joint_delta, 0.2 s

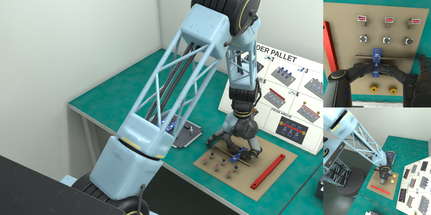R joints 16 45 13 109 -20 28 -66, 683 -62 12, 0 0 -100, 22 98 0, 9, tips 0 -19 158, 30 113 166, 0 13 160, -30 114 166. Torso joints 497. Camera -319 -404 1022, 67 43 -61, 50 -86 -6

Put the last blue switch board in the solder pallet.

R506498506498506507498496t500502499i500497502m500498499r500498501
